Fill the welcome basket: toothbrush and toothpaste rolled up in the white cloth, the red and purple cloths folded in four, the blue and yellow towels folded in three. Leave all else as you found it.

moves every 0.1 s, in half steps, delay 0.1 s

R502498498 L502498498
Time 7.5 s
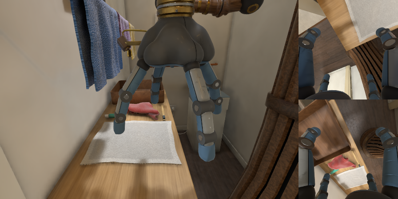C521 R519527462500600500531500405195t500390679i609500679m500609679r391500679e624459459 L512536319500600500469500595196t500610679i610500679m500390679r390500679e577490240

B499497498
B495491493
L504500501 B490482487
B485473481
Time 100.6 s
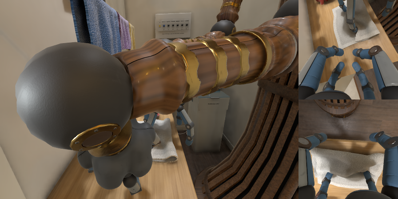C521 R514579369503600500434502425162t500409679i590500679m500591678r409500679e587494441 L484566325499576565590472534037t500528678i528500677m500472678r472500678e576492329

L481510545512482480500r503500501
L484512548510482482500t500501500i501500500r499500500
Rr500500499 L488512549507484483500t500495498i494500497m500507497r507500497
L494512552507486485500t500496500i497500501m500503500r504500500
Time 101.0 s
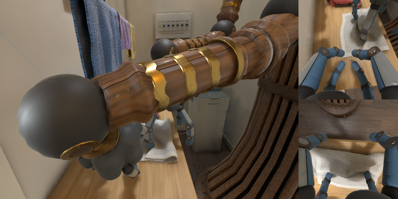C521 R514579369503600500434502425162t500409679i590500679m500591678r409500679e587494441 L481568334501571570581458541033t500527678i527500677m500474678r474500677e571490330

L498512561506488489500t500497501i499500502r502500501
L500514571506490491500t500498502i499500502m500501502r501500502
Rr500500501 L501516586506492493500t500499499i498500499m500502499r502500499
L501518594504492493500t500495497i492500496m500508496r508500496
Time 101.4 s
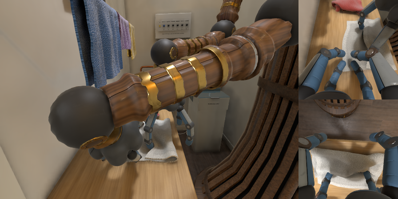C521 R514579369503600500434502425162t500409679i590500679m500591678r409500678e587494441 L480572350501568573574450545026t500523679i524500679m500477679r477500679e572491335

L501520584503494496500t500499500i499500500m500501500r501500500
L501520566t500497499i495500498m500505498r504500498
R502498502502500500500 L501520545502498500500t500493497i491500496m500509496r509500496
R502496500 L502520529t500490495i486500493m500514493r514500493
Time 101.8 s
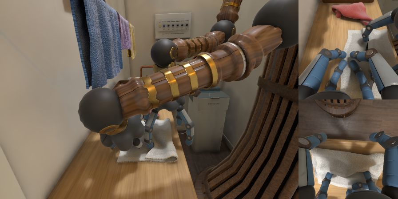C521 R514579369503600501434503425162t500409679i590500679m500591678r409500679e587494440 L480577365501567574571447547015t500518676i518500676m500484675r483500675e574493340

R502496500502500498500 L503510517t500493497i490500495m500509495r510500495
Lt500507504i508500505m500492505r492500505
Lt500509505i510500506m500489506r489500506
Lm500491505r491500505
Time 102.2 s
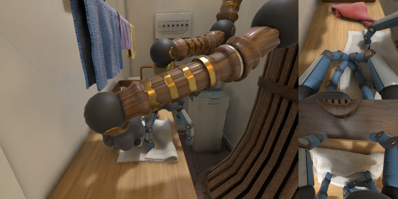C521 R514579369504600502434504425162t500409679i590500679m500591678r409500679e586493440 L480578367501567574571447547016t500519678i518500677m500483677r483500677e574493340

Lm500494502r495500502
Lm500495502r496500502
Lm500495502r495500502
Lm500495502
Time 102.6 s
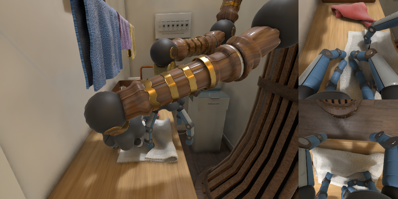C521 R514579369504600502434504425162t500409679i590500679m500591678r409500679e586493440 L480578367501567574571447547022t500522679i521500679m500481678r481500678e574493340

L500500502m500494503r495499502
L496500501r494499502
L492500500m500494503
L489502502m500494503r495499502
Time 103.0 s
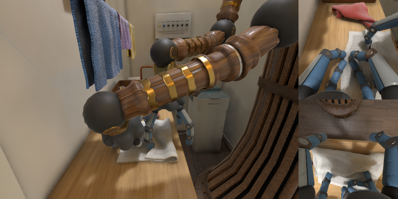C521 R514579369504600502434504425162t500409679i590500679m500591678r409500679e586493440 L479578367501567574571447547023t500522679i521500679m500480678r479501678e572492340

L485502503m500493503r495498502
L485502503r495498503
L483500503r495497503
L483502503m500492503
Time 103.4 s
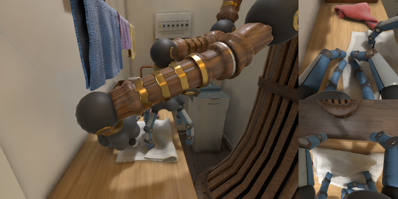C521 R514579369504600502434504425162t500409679i590500679m500591678r409500679e586493440 L475578367501567575571447547023t500522679i521500679m500480678r478502679e568490339

L484502501498502502500r496496502
L484502501
L485502503r496495502
L487502504m500492504
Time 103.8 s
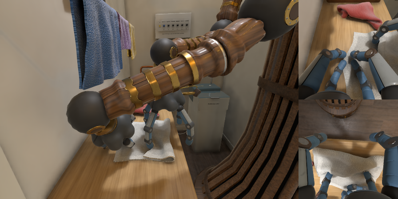C521 R514579369504600502434504425162t500409679i590500679m500591678r409500679e586493440 L471578367501567574571447546023t500522679i521500679m500479678r478502679e563487339

L489502502r496494501
L493502503m500492504
L495502503r496493501
Rm500500501 Lm499491503
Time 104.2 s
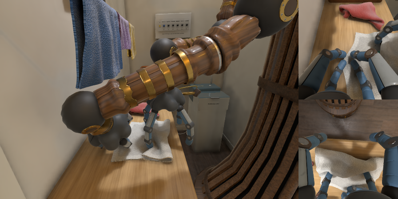C521 R514579369504600502434504425162t500409679i590500679m500591678r409501679e586493440 L470578367501567574571447546023t500522679i521500679m500479679r478501679e561486338

hold
Rr501499500 Lr497493502
Rm501499500
Lt500501500i501500500m499490503r495493501
R502496502 L504500499
R502492502498500500500t500499500i501500500m501500500r499499500 L511496496t500501500i502500500m499490503r494494501
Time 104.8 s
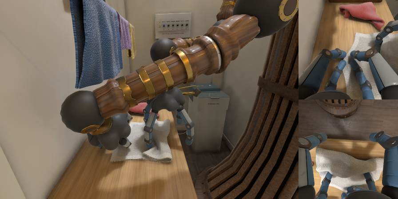C521 R514578369504600502434504425162t500409679i590500679m500591679r409500679e586493440 L470578367501567574571448547027t500523679i522500679m501476679r478498678e561486338

R500488502m500501500 L518492491t500501500m498491503r493495502
R500484500498502502500t500499500i502500500 L523488488502500500500t500502500i502500500m498492503r493498502
R500482500r499500500 L526486485i502500500m498494502r493500502
R502482502t500502500i499500500m500499500r501500500 L524484480t500502500i502500500r494502502
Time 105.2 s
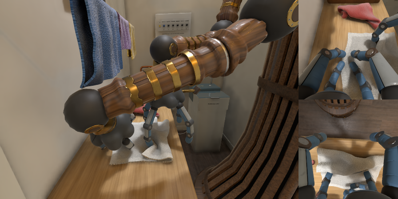C521 R514576369503600500433502426163t500408679i592500679m500591679r409499679e587494441 L474575364501567574571448546036t500524679i524500679m499469682r472495680e567489338

R501480504t500503500i497500500m500497500r504501500 L525486477500500502500t500502500i502500501m500501499r500504500
R503482505498500502500t500501500i500500499m500499500r501501500 L524486474499502506500i502500500m501505497r502504499
R501480504t500503500i497500500m500497500r503500500 L525488468496504507500t500502500i503500500m501504497r502503498
R502478509500500502500i496500500m500495500r505500500 L524486462494506509500i502500500m501503498
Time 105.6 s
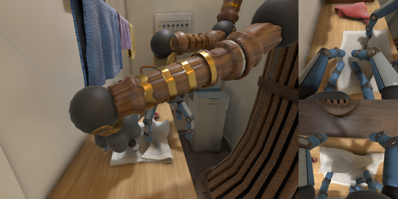C521 R514571369503600499433501426159t500411679i590500679m500590679r411500679e588494442 L479573357499568573574451546036t500526679i526500679m500471679r472499679e574492338

R504478511502500502500t500499500i499500500m500499500r501500500 L525486458493510513500t500503500i503500500m500499500r499501500
R504478513502502502500t500503500i495500500m499496500r504500500 L526486454493512515500t500502500m500499500
R500478512500504502500m498497500r504500500 L530488455491512514500t500505500i503500500m500497500r497500500
R502480513t500504500i495500500m499496500r505500500 L527488458491512516500t500503500i501500500m500499500r498500500
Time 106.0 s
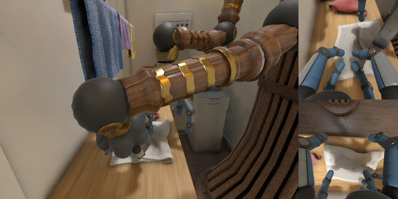C521 R514567371500600500433500426151t500414679i585500679m500584679r415500679e590495444 L484570347497572569582462543039t500529679i529500679m500471679r471500679e580495336

R504484513t500503500i495500500m500496500r505500500 L528488465491514514500t500503500i503500500m500497500r497500500
R505488513500502502500t500503500i495500500m500496500r505500500 L527488467489514512500
R505492515t500503500i495500500m500496500r505500500 L526488473487514512500t500502500i503500500m500497500r497500500
R505492515t500505500i495500500m500496500r505500500 L527488479487516514500
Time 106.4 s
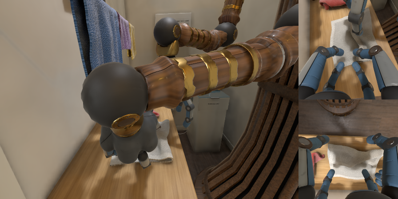C521 R515564374500600499432499427142t500418679i580500679m500580679r421500679e592496446 L489568338496577564590474536045t500532679i532500679m500468679r468500679e586497336

R505492517500502500500i495500500m500496500r504500500 L531488480487518514500t500502500i503500500m500497500r497500500
R506494520t500505500i495500500m500496500r504500500 L531488480485520515500i502500500m500498500r498500500
R508496522500502500500t500503500i496500500m500496500r504500500 L531488480483522515500t500503500i503500500m500497500r497500500
R507496524t500504500i495500500m500495500r505500500 L532488482483524515500t500502500r498500500
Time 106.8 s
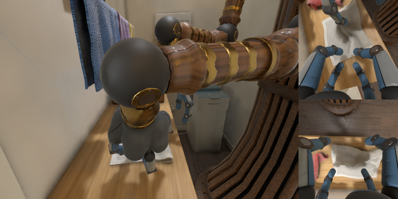C521 R516563378500600499431499428132t500423679i574500679m500575679r426500679e595497448 L495566333496584555596489524050t500535679i534500679m500465679r465500679e593498338

R505494526500504500500t500503500m500495500r504500500 L534488484480526516500t500502500i503500500m500498500r498500500
R507494526t500505500i495500500m500495500r505500500 L531488486480526516500r498500500
R509496524t500504500m500495500r504500500 L531490488481528514500t500502500i502500500m500498500r498500500
R508498522502502500500t500505500i495500500m500495500r505500500 L531490488479528512500
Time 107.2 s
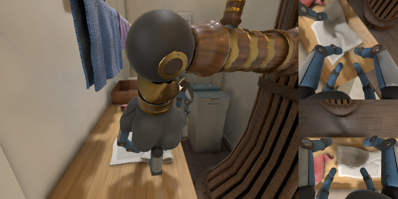C521 R517562383500600499430499429121t500428679i569500679m500569679r431500679e597498451 L502564329495590543600504504054t500537679i537500679m500463679r463500679e602500340

R506498522t500505500m500495500r504500500 L526490491480528510500t500503500i502500500m500497500r498500500
R506496520500502500500t500505500i495500500m500495500r504500500 L526492495482528511500t500502500m500498500
R507498518t500505500i496500500m500496500r504500500 L523494497482528509500t500502500i503500500m500497500r497500500
R507498516t500505500i495500500m500495500r505500500 L521496498482526507500
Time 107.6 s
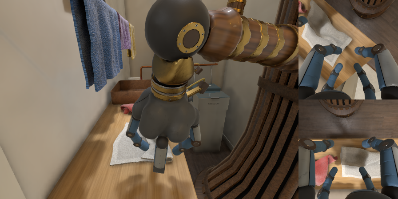C521 R518562387500600500429500430110t500435679i564500679m500564679r436500679e600499453 L508562326495595530598511481060t500540679i539500679m500461679r461500679e609501342

R507498514t500505500i495500500m500495500r505500500 L516496503484524507500t500501500
R506500511t500502500i497500500m500497500r502500500 L516498509484524507500t500501500i501500500m500499500r499500500
R506500509t500506499i492500499m500491499r508500499 L515498515485526505500t500501500
R506498509t500504500i496500500m500496500r504500500 L514498521485526503500
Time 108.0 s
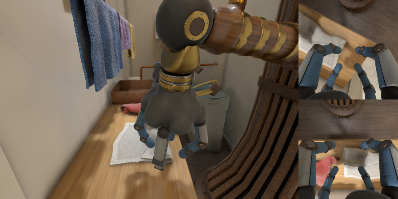C521 R519562390500600500429500430096t500441679i557500679m500556679r443500679e601499454 L511562328495598518590512459063t500541679i541500679m500459679r459500679e614501344

R508498510t500505500i495500500m500495500r505500500 L513500527485526501500
R506500509t500504500i496500500m500496500r504500500 L512498529484526501500t500501500i501500500m500499500r499500500
R507500507t500505500i495500500m500495500r505500500 L514498531485526501500
R507498507t500505500i495500500m500495500r505500500 L512498531488524500500
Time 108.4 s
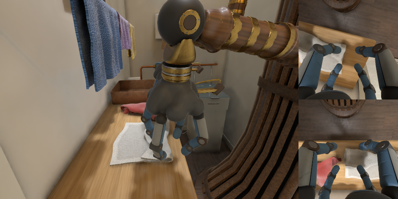C521 R520562391500600500429500430087t500446679i553500679m500552679r447500679e603500455 L514562333497600509581508442064t500542679i542500679m500458679r458500679e618501345

Rt500505500i495500500m500495500r505500500 L510498531488522498500
R505498505t500505500i495500500m500495500r505500500 L509500528490518498500t500501500i501500500m500499500r499500500
R505500505t500505500i495500500m500495500r505500500 L507500524492514498500
Rt500501500i500501500m500499500r501500500 L506498520494512499500
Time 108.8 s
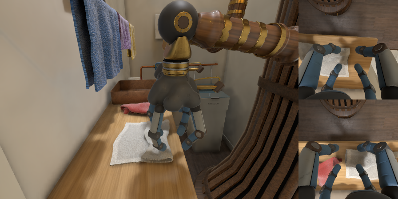C521 R521562392500600500429500430074t500453679i547500679m500546679r453500679e604500456 L515562338499600502572502431066t500543679i542500679m500457679r458500679e620501346

Rt500504499i494500498m500494498r506500498 L504498511
Rt500501500i499500500m500499500r501500500
Rt500502499i496500499m500496499r503500499 L502498502500500500500
Rt500506498i491500497m500490497r509500497
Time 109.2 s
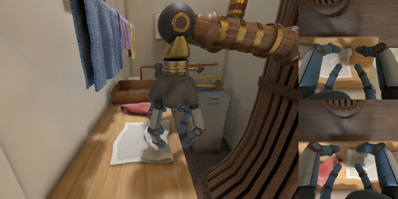C521 R521562392500600500429500430067t500455678i543500678m500542678r457500678e604500456 L516562339499600500570501429066t500543679i543500679m500457679r457500679e620501346

Rt500499500i500500501m499500500r500500501 Lt500499500i499500500m500501500r501500500
R500504500500500502500m500503502r497500502 L499504504500500502500
R498510498499500504500t500498502i503500502m500503502r497500502 L499510506499500504500t500498500i498500500m500502500r502500500
R495518493501500506500t500504500i495500499m500495499r504500499 L499516506499500506500t500498499i496500499m500504499r504500499
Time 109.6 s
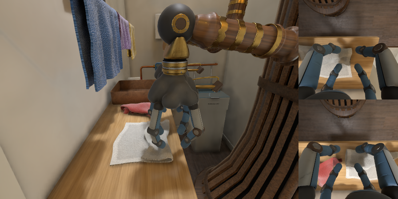C521 R521563392499600500429499430068t500455678i543500679m500542679r457500679e604500456 L515564340498600500570501429064t500542679i542500679m500458679r458500679e620501346

R493522493500500508500t500502500i498500500m500498500r503500500 L496520507500500508500t500499500i499500500m500501500r502500500
R491524492500500508500i499500500m500499500r501500500 L496524507500502508500t500498500i497500499m500503499r503500499
R491526492500502508500t500503499i496500499m500496499r505500499 L496524507500502508500t500500501i500500501m500501500r501500500
R491526492498500510500t500503501i499500501m500500501r501500501 L496524507500500508500t500499499i498500499m500503499r503500499
